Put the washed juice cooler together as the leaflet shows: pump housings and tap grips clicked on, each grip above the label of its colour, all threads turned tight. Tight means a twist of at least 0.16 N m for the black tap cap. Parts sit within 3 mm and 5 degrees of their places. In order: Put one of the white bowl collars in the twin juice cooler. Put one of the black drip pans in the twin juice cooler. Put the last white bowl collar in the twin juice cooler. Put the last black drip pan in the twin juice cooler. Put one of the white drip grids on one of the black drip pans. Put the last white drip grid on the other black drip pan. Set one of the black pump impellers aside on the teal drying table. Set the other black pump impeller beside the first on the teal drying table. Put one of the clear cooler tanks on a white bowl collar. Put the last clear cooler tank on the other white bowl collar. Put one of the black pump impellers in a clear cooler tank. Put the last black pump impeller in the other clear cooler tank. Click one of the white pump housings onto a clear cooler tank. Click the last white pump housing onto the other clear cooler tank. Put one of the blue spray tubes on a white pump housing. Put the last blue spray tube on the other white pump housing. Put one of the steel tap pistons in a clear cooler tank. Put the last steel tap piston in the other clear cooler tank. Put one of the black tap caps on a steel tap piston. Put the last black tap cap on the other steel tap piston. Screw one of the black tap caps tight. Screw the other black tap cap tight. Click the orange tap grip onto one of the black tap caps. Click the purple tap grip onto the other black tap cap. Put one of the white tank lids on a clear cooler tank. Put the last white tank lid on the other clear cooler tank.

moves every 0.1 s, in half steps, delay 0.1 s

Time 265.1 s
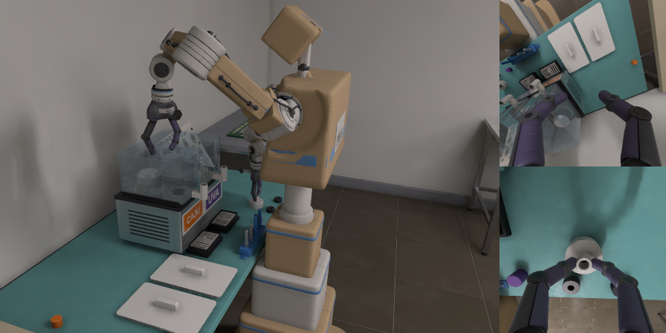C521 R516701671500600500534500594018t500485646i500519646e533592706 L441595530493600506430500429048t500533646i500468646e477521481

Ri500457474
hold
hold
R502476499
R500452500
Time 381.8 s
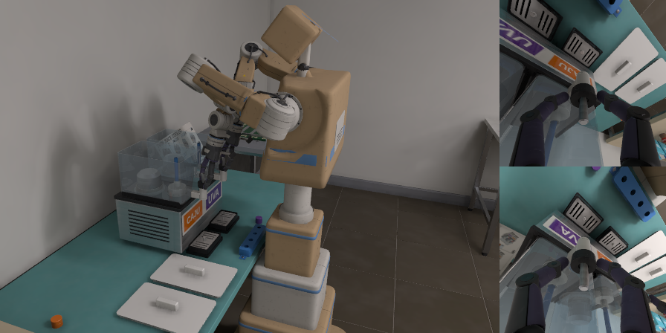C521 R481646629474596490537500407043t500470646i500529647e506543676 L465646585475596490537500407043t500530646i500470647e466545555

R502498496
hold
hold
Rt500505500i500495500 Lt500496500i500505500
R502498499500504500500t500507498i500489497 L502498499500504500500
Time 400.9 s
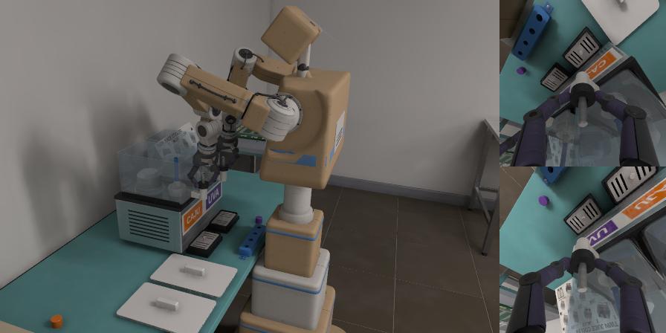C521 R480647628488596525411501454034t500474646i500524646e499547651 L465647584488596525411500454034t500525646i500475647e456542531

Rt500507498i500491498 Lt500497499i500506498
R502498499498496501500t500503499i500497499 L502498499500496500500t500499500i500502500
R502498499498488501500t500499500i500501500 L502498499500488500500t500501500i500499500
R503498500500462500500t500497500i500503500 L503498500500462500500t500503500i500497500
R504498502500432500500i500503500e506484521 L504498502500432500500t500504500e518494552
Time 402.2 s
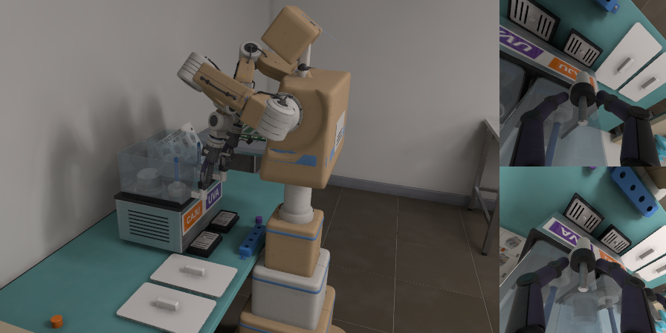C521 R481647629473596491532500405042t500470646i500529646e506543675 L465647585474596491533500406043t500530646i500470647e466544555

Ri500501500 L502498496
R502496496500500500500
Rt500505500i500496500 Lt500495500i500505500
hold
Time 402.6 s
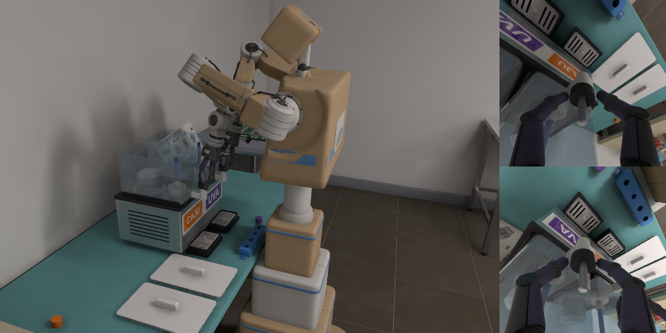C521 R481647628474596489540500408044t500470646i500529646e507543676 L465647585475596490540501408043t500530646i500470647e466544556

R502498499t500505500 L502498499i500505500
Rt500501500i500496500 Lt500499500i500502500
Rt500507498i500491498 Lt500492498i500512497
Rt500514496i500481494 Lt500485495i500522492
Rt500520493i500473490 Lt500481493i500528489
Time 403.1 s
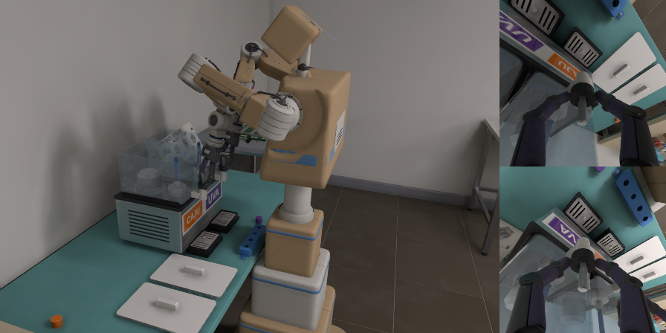C521 R481647628474596489540500408035t500474646i500526646e507543676 L465647585475596490540501408035t500526646i500474647e466544556

Rt500518493
Rt500519493i500472489 Lt500481494i500527490
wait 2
R502496496500534500500 L503498498500534500500
R503496495500560500500 L502498496500562500500
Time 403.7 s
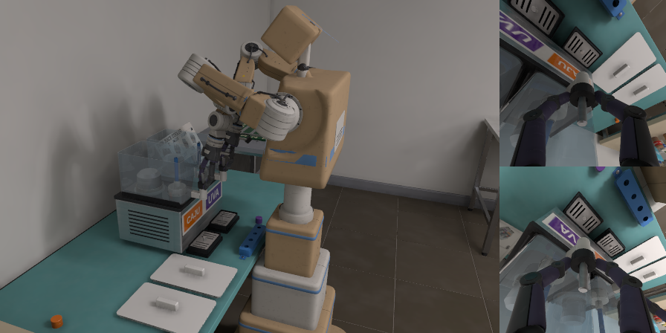C521 R481647629474596489540500408033t500476646i500525646e507543676 L465647585475596490540501408033t500525646i500475646e466544556

R503498495500546500500 L502496496500548500500
R502498496500518500500
R502496499 L502498499
hold
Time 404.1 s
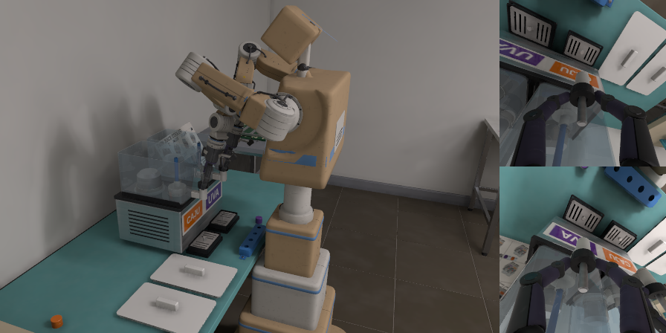C521 R481647628472596497511500401033t500476646i500525646e504543671 L465647585473596498511501401033t500525646i500475646e465543553

R502496499500506500500 L502498499500506500500
R502498496500534500500 L502498496500534500500
R502498496500558500500 L502498496500558500500
R502496496503544500500e490496462 L502498496500544500500e492492481
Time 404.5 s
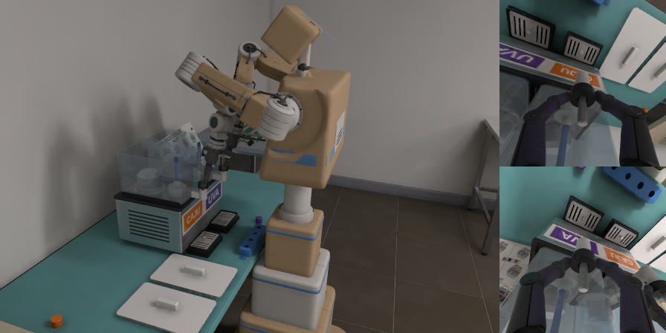C521 R481647628472596499501500400033t500476646i500525646e503543668 L465647585473596500500500400033t500525646i500475646e464542552

R502496496501520502500
hold
hold
R500498497500534500500 L502498499500534500500
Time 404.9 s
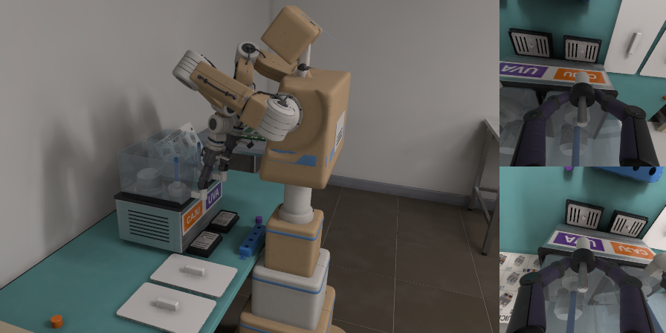C521 R481647628472596505482500402033t500475646i500524646e502543663 L465647585473596505481500402033t500525646i500475646e464541550

R502498496500562500500 L502498496500562500500
R502496496500548500500 L501498494503546500500
L502498496500518500500
Ri500475491
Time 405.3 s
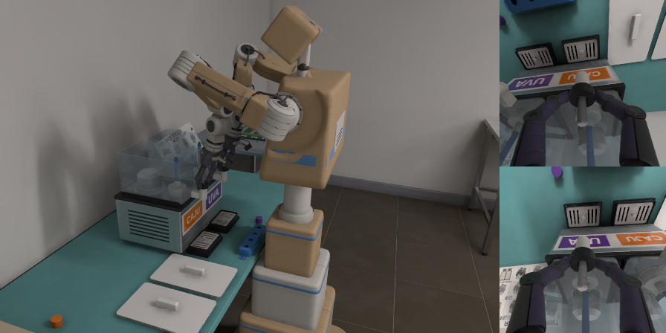C521 R480647628475596513455500411033t500475646i500524646e501544658 L465647585476596513455501411033t500525646i500474647e461541544

R505498496500502500500
hold
hold
hold
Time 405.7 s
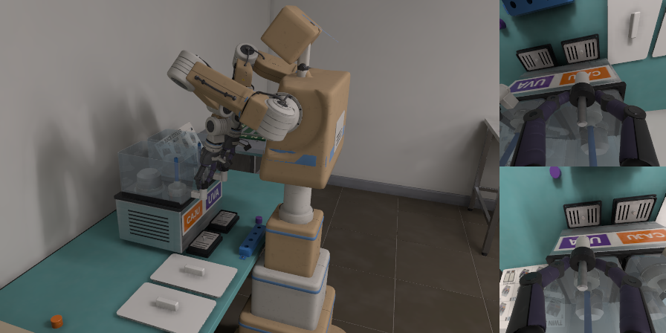C521 R480647628475596514453500411033t500475646i500524646e501544658 L465647585476596513453500411033t500525646i500474647e461541544

hold
hold
L504498499
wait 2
L503498498500536500500
L503498498500564500500e481498454
L500498497503548500500
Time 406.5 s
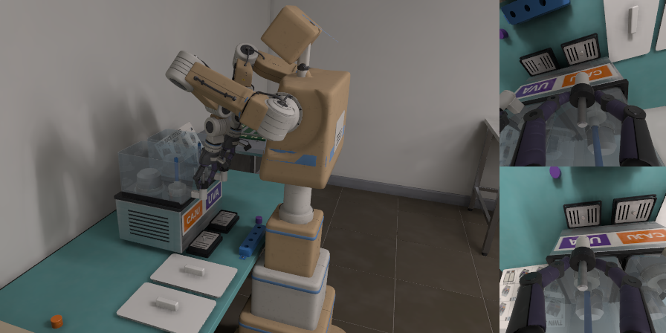C521 R480647628475596514454500411033t500475646i500524646e501544658 L465647585478596516440500420033t500524646i500475647e460541542

hold
hold
L503496500498502501500
hold
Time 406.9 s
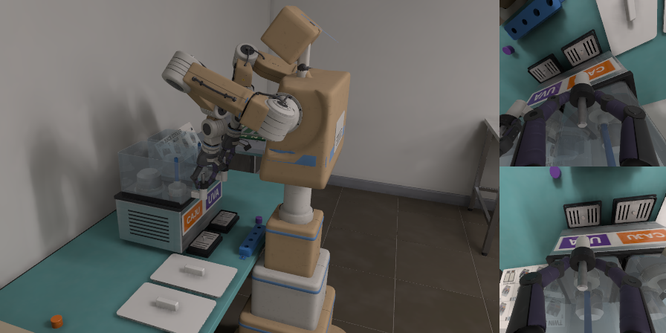C521 R480647628475596514453500411033t500475646i500523646e501544658 L465647584481596520430501429032t500524646i500475647e458541538

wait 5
L503496500
hold
hold
R506498501499496498500 L506496501500496500500
R507498502499490498500 L508496501500492500500
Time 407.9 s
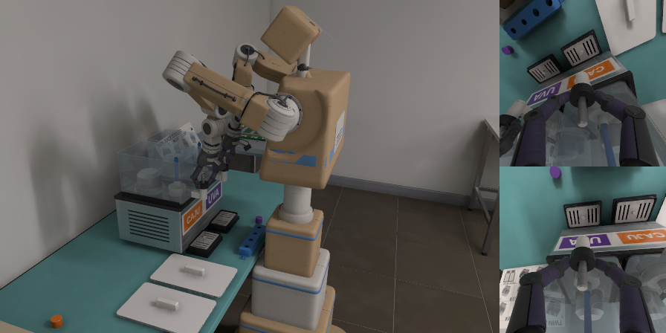C521 R480647628475596514454500411033t500475646i500523646e501544658 L465647585480596519430500429032t500524646i500475647e459540539

hold
R507498502500498500500
L506496501500500500500
hold
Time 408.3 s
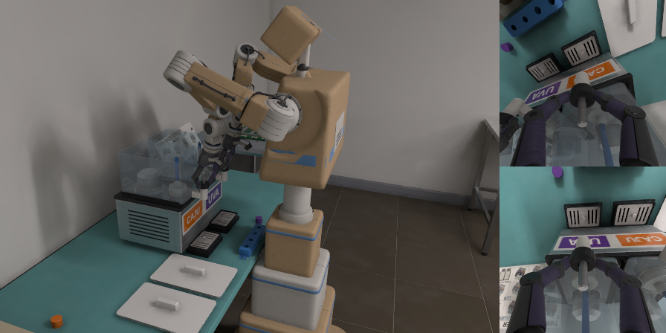C521 R481647628475596512458500409032t500475646i500524646e501544659 L466647585480596519433500426033t500524646i500475647e459540540

hold
L503496500
R502498503
hold
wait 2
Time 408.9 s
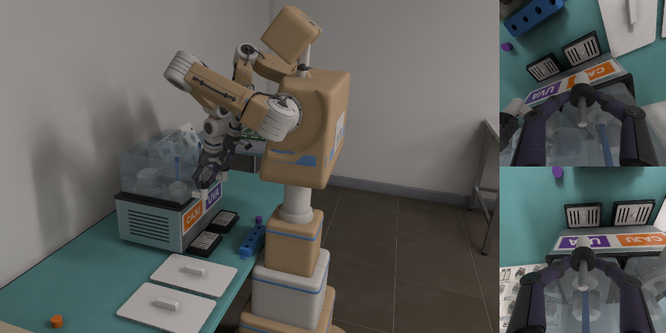C521 R481647629475596512458500409032t500476646i500524646e501544660 L466647585480596519433500426033t500524646i500475647e459540540

R501498502
hold
hold
R500498503
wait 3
Rt500510497i500486496 Lt500491497i500515496
Rt500501500i500499500 Lt500501500i500501500
Rt500498500i500502500 Lt500502500i500498500
Rt500496500i500504500 Lt500504500i500496500
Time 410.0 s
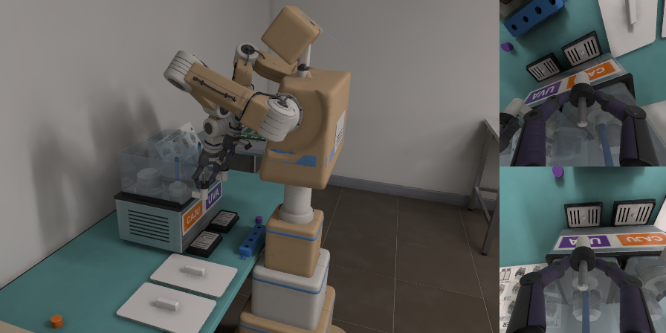C521 R480647629475596512458500409034t500475646i500525646e501544660 L466647585480596519433500426034t500525646i500474647e459541540

Rt500493500i500506500 Lt500506500i500494500
Ri500506500 Lt500506500
Ri500504500 Lt500504500
Lt500501500
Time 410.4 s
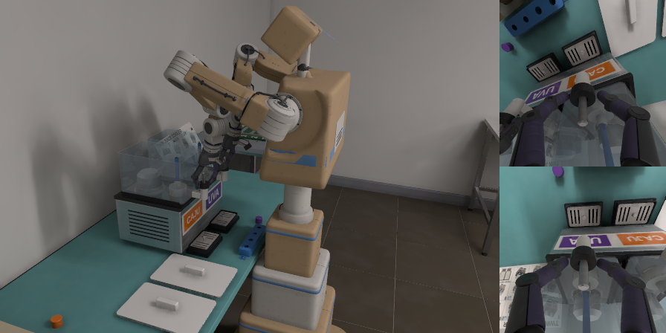C521 R480647629475596512458500409046t500469646i500530646e501544660 L466647585480596519433500426045t500531646i500469647e459540540

hold
hold
R502470499e510474503 L502468499t500498500i500505499
R502442499e519454508 L502438499t500492499i500514497
R503426500e526446510 L504420499t500497500i500506499
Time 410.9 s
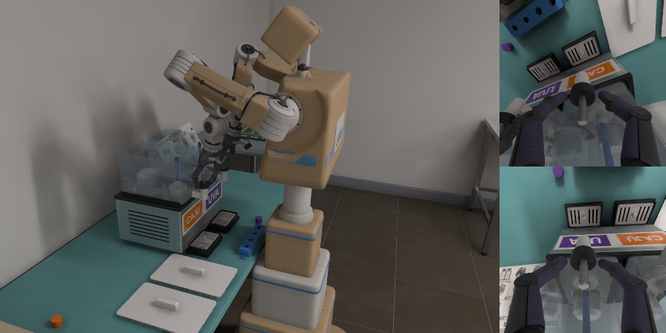C521 R480645629475596512458500409048t500467646i500532646e502542660 L466644585480596519433500426047t500532646i500469647e460539539

R505422503 L504422492t500490498i500513497
R507416518500500497500 L497436461500498500500t500502500i500494501
R511418537498500494500 L491462428499494498500t500503501
R517430560497500492500 L482504412499488498500
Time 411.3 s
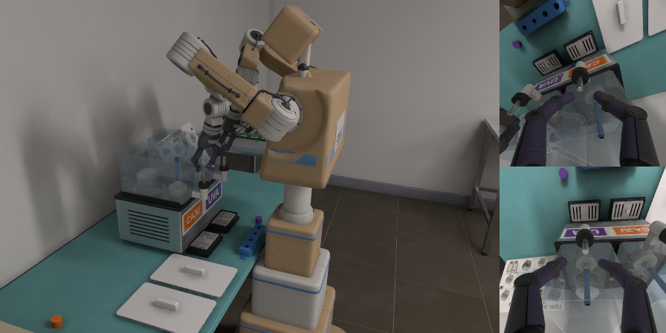C521 R481628631475596512458500409049t500467646i500532646e509529664 L465629581479596519433500426028t500524645i500480645e463527530

R524440581495500491500 L473538409499482498500i500496501e475528430
R525450593497500490500 L470556411499478498500e471546438
R528452596498500491500 L469558412497478500500e466570425
R529452592498500491500 L469552410497478500500e471588406
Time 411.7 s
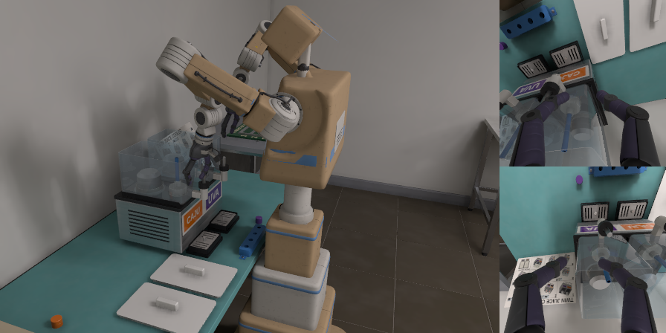C521 R485615646480598509458500409049t500467646i500532646e523523682 L460635562479596516443501418042t500530646i500471647e459531513

R527450588498500491500 L470546404497478500500e487588390
R527446591498502491500 L473538396497480500500e508580379
R528446590498502491500e573486531 L477532393498482501500e531570375
R527446586499500493500e568480515 L482526394498482501500
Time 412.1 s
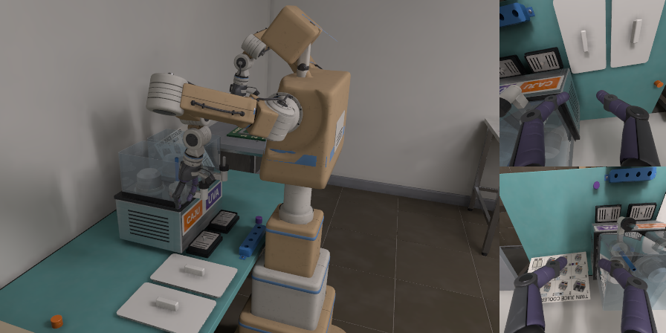C521 R490604666486599506458499409049t500467646i500532646e540522697 L453646541478597512456501410042t500530646i500471647e456550490

R524446585498500494500e554486510 L487528390500482500500e566556384
R520466571498502494500 L490536398500484500500e571556400
R517488553499502493500 L493548408498486501500e569554422
R509498531 L497554436497490500500e546548455
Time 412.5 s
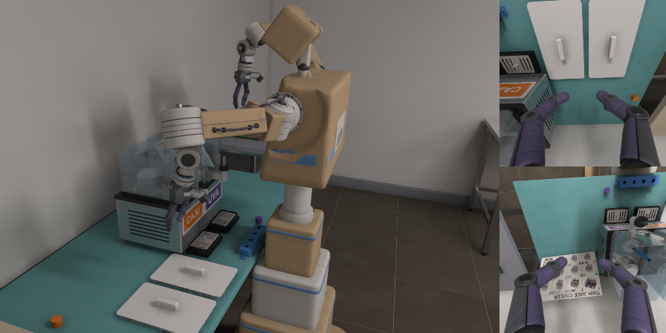C521 R495595682490599503458499409049t500467646i500532646e553520700 L450653519477597509467501406042t500530646i500471647e470562465

L499550467497494500500e515532483
L500532487e500514500
hold
R504498502
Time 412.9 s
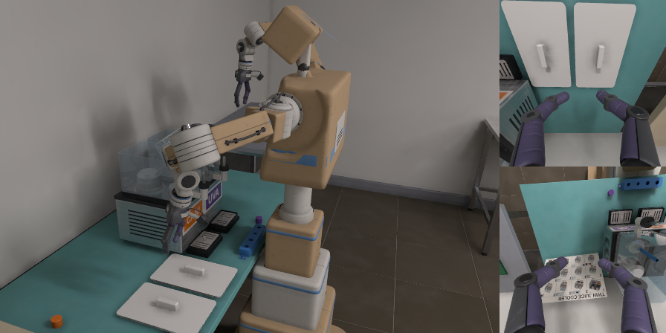C521 R496595686492600503457500410049t500467646i500532646e553520701 L449663509478597506472500404042t500530646i500471647e476569459

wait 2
L503498500
hold
R502498503
hold
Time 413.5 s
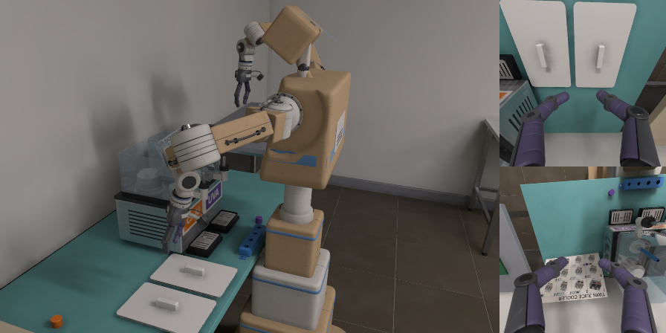C521 R496595686492600504457500410049t500467646i500532646e553520701 L449663509477597507472500404042t500530646i500471647e476569459

R503498500
hold
hold
B499501496
B497505486
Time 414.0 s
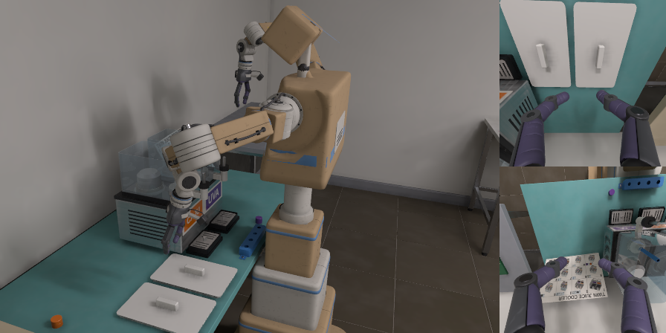C521 R496595687492600504457500410049t500467646i500532646e553520701 L449663510477597507472500404042t500530646i500471647e476569459

B494512473
B491519459
B489524446
B488528437
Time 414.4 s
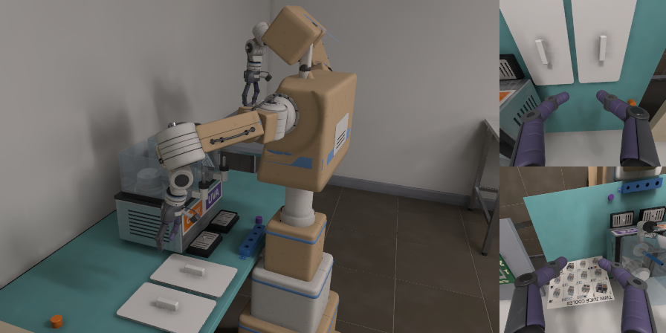C521 R508595685493600504449500414049t500467646i500532646e564520695 L444663513478597509463500407042t500530646i500471647e468569459

B486532430
B485533427
B485532427
B486531429
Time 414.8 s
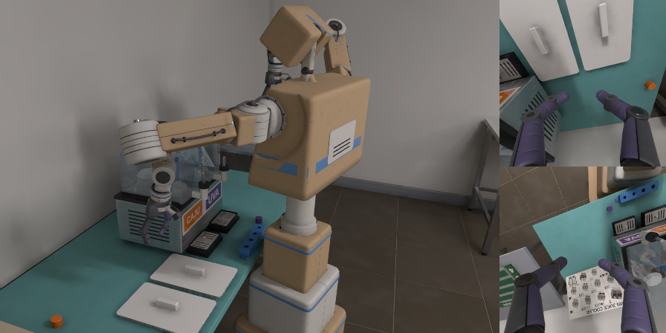C521 R531595677494600506432500427049t500467646i500532646e587520676 L432663522480597513444500417042t500530646i500471647e446569464

B487529436
B489526444
B491519456
B494513470
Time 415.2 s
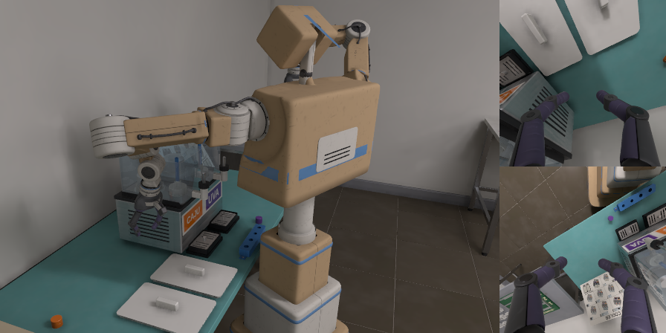C521 R549595666495600507420500440049t500467646i500532646e605520654 L424663531483597517430500428042t500530646i500471647e426569473

B497507485
hold
hold
hold
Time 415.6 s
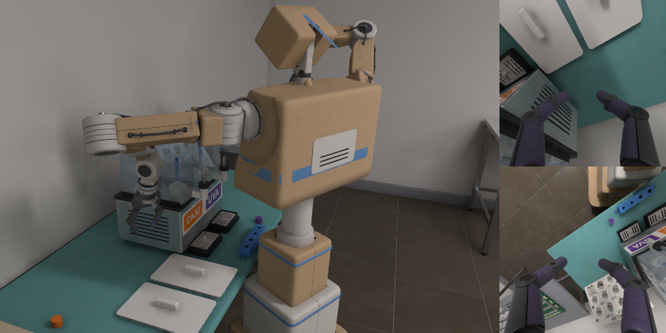C521 R553595663495600507418500443049t500467646i500532646e610520647 L423663534484597517427500431042t500530646i500471647e421569477

hold
Rt500501500 L483514485500490500500
Rt500506499i500492499 L462534471499478498500
Rt500503500i500497501 L446552461499472498500
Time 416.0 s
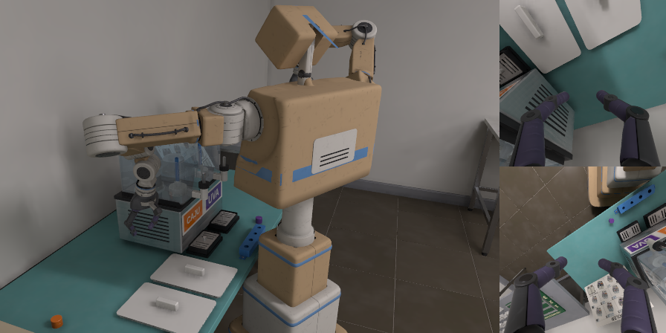C521 R553595663495600507418500443048t500468646i500532646e610520647 L420666532483597516431500427042t500530646i500471647e421569476

Rt500506499i500491499 L437562453500470500500
Rt500499501i500501501 L433564448500470500500
Rt500499500 L431562442500470500500
L430554438500474500500
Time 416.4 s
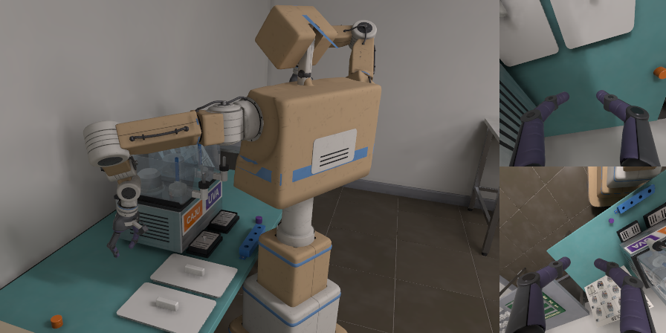C521 R553595663495600507418500443038t500472646i500526646e610520647 L406680522482598511449500414042t500530646i500471647e422573473

Rt500499500 L431546432500476500500
L430538425500480500500
L432530421501484502500
L434518417
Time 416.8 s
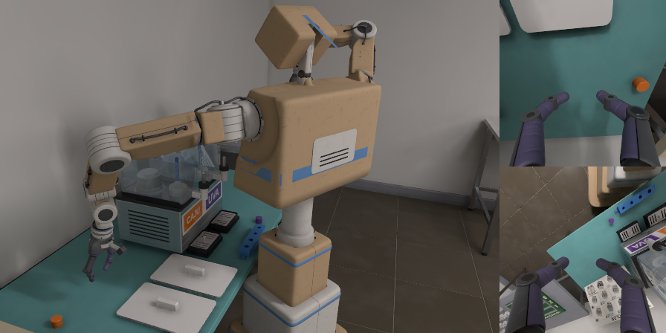C521 R553595663495600507418500443042t500470646i500529647e610520647 L391690507481598508464500407042t500530646i500471647e423577473

L436510413
L441504409
L445502411
L456508422
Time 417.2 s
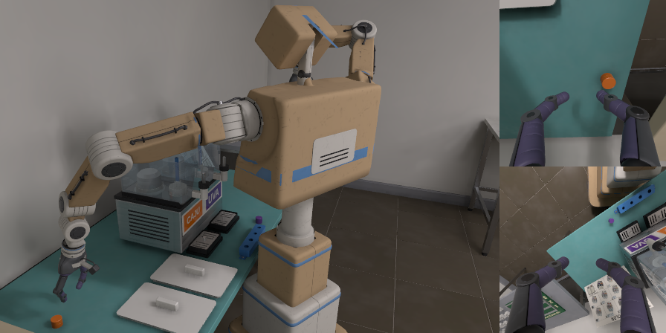C521 R553595663495600507418500443042t500470646i500529647e610520647 L377693488481598508466501406042t500530646i500471647e424579472

L471512444
L486508470
L499500493498498501500
hold
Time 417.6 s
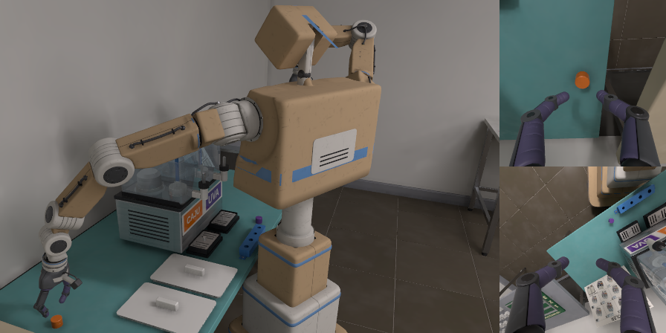C521 R553595663495600507418500443042t500470646i500529647e610520647 L371696478481598508466501406042t500530646i500471647e424584474

L503496500
hold
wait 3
R504498499 L501496502
hold
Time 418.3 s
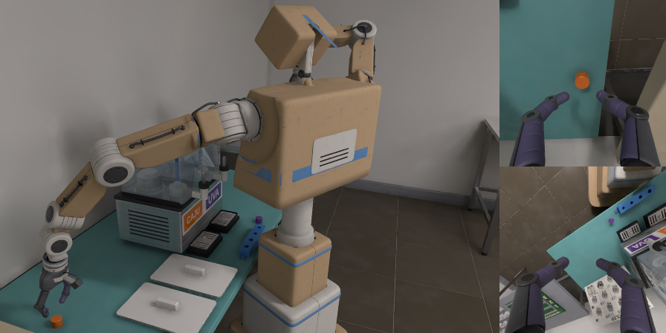C521 R553595663495600507418500443042t500470646i500529647e610520647 L371696478480598507467500406042t500530646i500471647e424585474

hold
hold
R504500499 L503514500
L503530500
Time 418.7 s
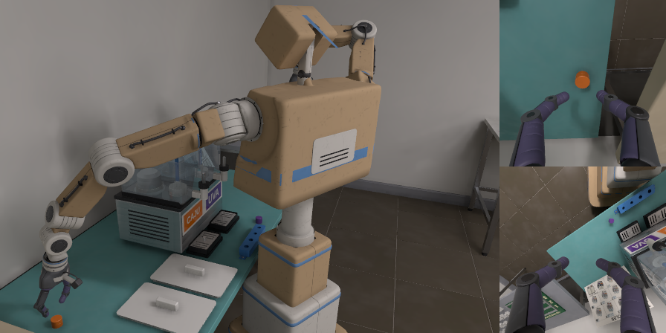C521 R553595663495600507418500443042t500470646i500529647e610520647 L371696478480598507467500406042t500530646i500471647e424585474

L501536502
L503536500
L503534500
L503528500
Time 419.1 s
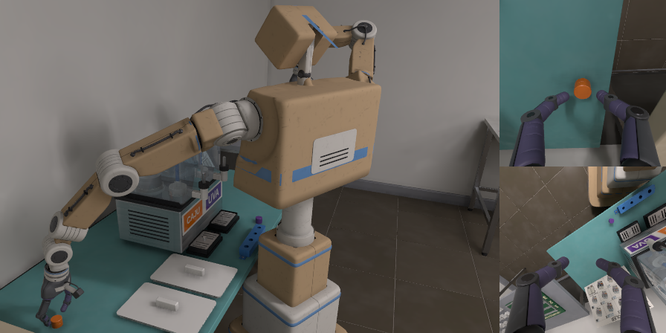C521 R553595663495600507418500443042t500470646i500529647e610520647 L371705478481598507467500406042t500530646i500471647e425593479

L503514500
L503502500
hold
L503496500500502500500
hold
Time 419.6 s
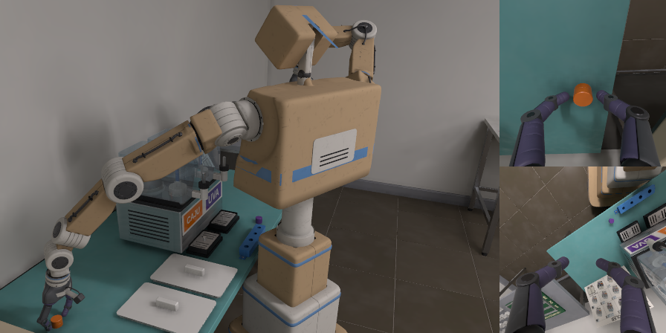C521 R553595663495600507418500443042t500470646i500529647e610520647 L371708478480598507467500406042t500530646i500471647e427599482

hold
Lt500494500i500505500
hold
Lt500494500i500505500
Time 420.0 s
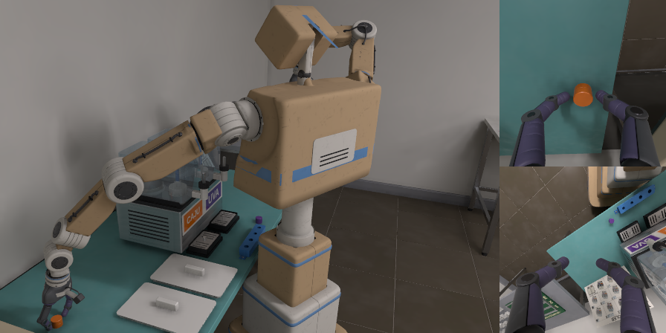C521 R553595663495600507418500443042t500470646i500529647e610520647 L371708478481598507466500406037t500527646i500473647e427600482

Lt500494500i500505500
Lt500494500i500505500
Lt500494500i500505500
Lt500494497i500509497
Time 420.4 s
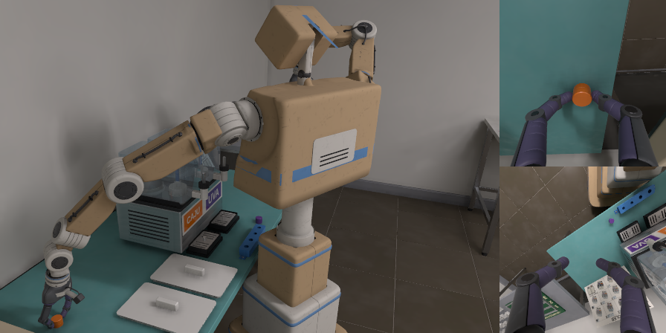C521 R553595663495600507418500443042t500470646i500529647e610520647 L371708478481598507466500406027t500521647i500477647e427600482

Lt500483492i500526489
Lt500472485i500541477
Lt500470484i500544474
hold
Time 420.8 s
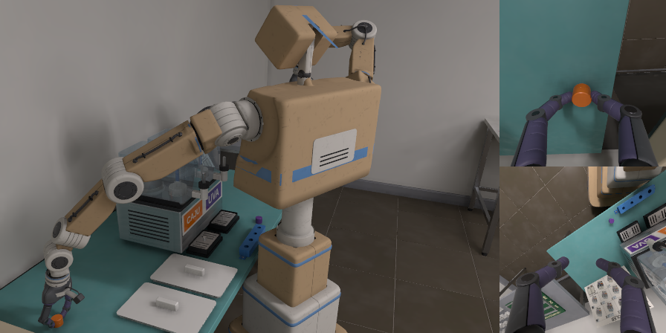C521 R553595663495600507418500443042t500470646i500529647e610520647 L371708478481598507466500406022t500518645i500479646e427600482

hold
L503474500
L501448502
L499426511
L497414528
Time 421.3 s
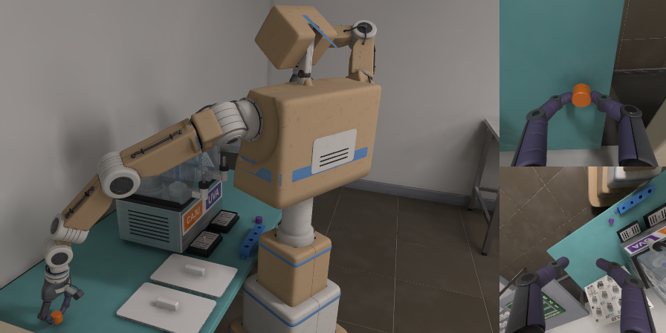C521 R553595663495600507418500443042t500470646i500529647e610520647 L371703478480598507466500406022t500518645i500479646e425593479

L494408551
L494410569
L495414581
L498420584
